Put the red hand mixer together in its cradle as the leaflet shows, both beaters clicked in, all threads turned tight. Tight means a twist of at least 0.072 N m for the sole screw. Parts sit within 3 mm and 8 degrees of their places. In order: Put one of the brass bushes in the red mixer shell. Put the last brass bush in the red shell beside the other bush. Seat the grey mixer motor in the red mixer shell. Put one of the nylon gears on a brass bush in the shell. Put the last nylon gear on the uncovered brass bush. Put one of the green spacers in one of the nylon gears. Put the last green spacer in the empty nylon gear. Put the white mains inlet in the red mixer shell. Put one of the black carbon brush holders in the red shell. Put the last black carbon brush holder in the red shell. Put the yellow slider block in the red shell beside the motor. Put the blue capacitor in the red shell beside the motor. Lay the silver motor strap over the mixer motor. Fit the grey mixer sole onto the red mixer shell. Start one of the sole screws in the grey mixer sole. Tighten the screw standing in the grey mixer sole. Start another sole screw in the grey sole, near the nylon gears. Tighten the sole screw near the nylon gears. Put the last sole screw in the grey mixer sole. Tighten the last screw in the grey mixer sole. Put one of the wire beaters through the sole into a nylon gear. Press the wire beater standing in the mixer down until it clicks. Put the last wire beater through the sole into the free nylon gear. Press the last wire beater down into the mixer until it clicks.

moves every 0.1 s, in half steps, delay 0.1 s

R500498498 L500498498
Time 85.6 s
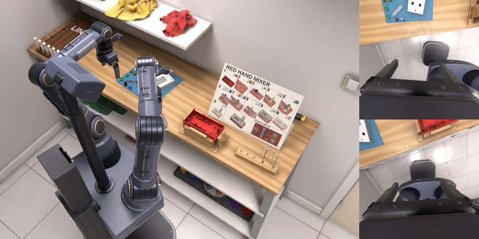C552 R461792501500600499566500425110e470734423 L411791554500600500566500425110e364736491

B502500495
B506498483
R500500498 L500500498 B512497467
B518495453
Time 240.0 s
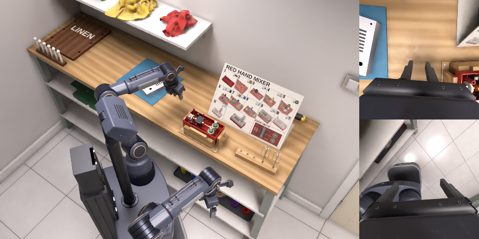C552 R522857413500600500530500405110e462801364 L488851570524595520572496431032e407795516

L459526612522512484500
L461520610521510486500
L462516615521510488500
L466510616517510489500
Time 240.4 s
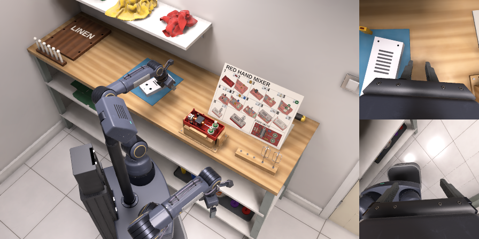C552 R522857413500600500530500405110e462801364 L479857594536588532566500425032e409795517

L468506618514508491500
L470502616509506496500
L473500615502506502500
L477498605491504513500
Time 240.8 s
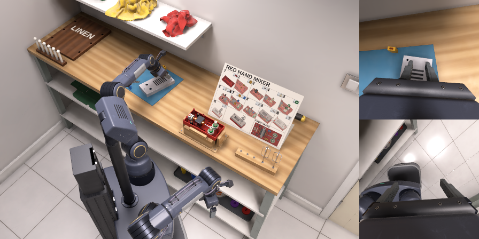C552 R522857413500600500530500405110e462801363 L472858620542583536562503421032e424795529

L480498590481504523500
L486500556476502528500e584548590
L490504527474500529500e559548573
L492506509481500521500
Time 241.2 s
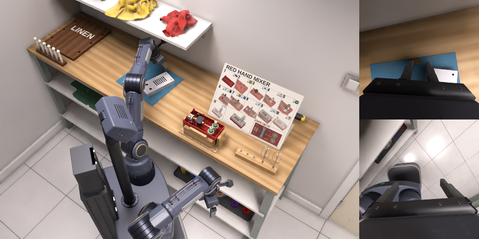C552 R522857414500600500530500405110e462801363 L468859636528594522559501420032e443804548

L498510502489500512500
L498504498
L498500498
hold
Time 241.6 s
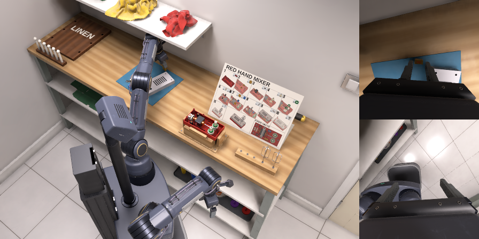C552 R522857414500600500530500405110e462801364 L467860637520597515559500420032e445807551

L498498498500500500500
hold
L498498498500500502500
L500502500494498507500
L500506500491498513500
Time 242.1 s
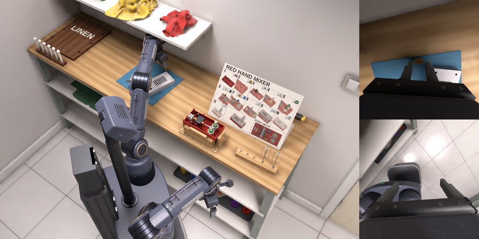C552 R522857414500600500530500405110e462801364 L467860637519597514560500420032e446808552

L500512500486498518500
L498510500483498521500
L498510500486500520500
L498506498489500514500
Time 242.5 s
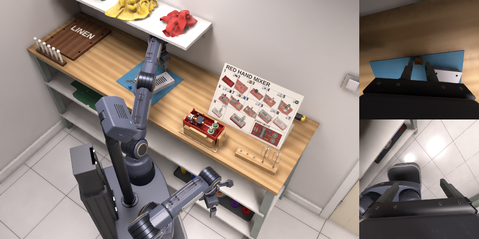C552 R522857414500600500530500405110e462801364 L467863638505600504561500420032e452816560

L498502498494500507500
hold
hold
L498498498500500500487
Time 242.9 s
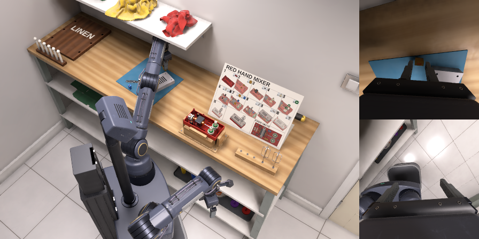C552 R522857414500600500530500405110e462801363 L467864637500600500561500420032e453819562

hold
hold
hold
hold
hold
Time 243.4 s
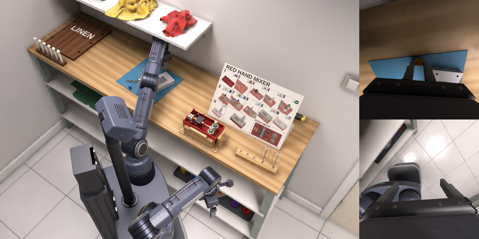C552 R522857414500600500530500405110e462801364 L467864637499600500561500420023e454819562

hold
L498498498500500500494
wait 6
L500490498505500495500
L502482498512500490500
L506482499524500480500
L513488497534500472500
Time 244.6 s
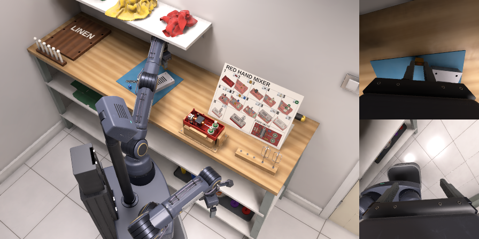C552 R522857414500600500530500405110e462801363 L468862638507599509561503421023e451812556

L521486478539500471500
L530484455533498476500
L542482425519494486500
L552480403507492495500
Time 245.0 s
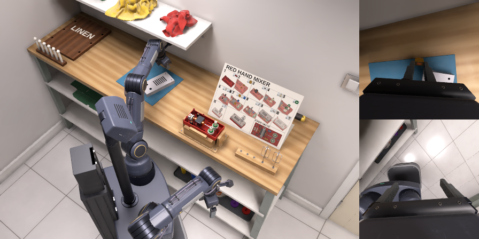C552 R522857414500600500530500405110e462801364 L475859628524592532564510424023e436797536

L556476395500490498500
L554474393496488497500
L555474391493486494500
L554474395493486493500
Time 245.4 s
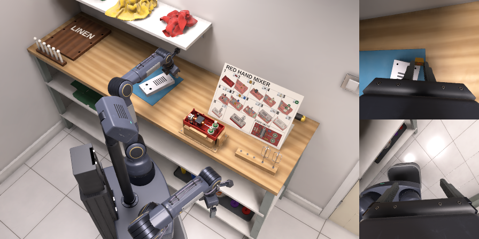C552 R522857413500600500530500405110e462801364 L487854605523592533570508429023e421795528

L554472395491486492500
L554470393491486492500
L555468391491486492500
L552468394491488492500
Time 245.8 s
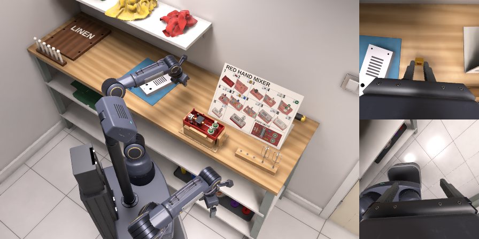C552 R522857413500600500530500405110e462801364 L499847581525592531578500437023e415796527

L553468392491492492500
L555466389489494492500
L550464394489498494500
L551462390489500496500
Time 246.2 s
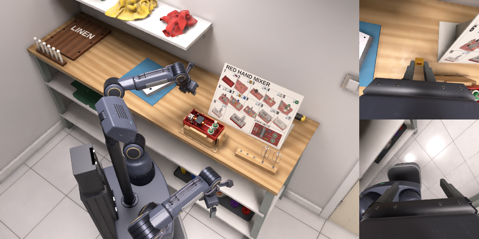C552 R522857413500600500530500405110e462801364 L511840558529592526580491441023e418795529

L547462387483502505500
L541464388475502513500
L535464387470502516500
L530462382468504516500
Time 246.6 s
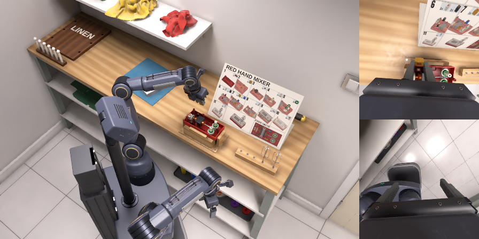C552 R522857413500600500530500405110e462801364 L520831533522597509580487442023e432794528

L519470387468504516500
L508482400472502517500
L493508423484502517500
L482536449497502516500
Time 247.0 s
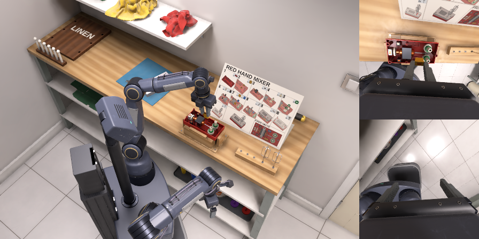C552 R522857413500600500530500405110e462801364 L523828511509599491581487443023e443794526

L478560477509500514500
L483572494518500514500
L489562502514500509500
L496542501
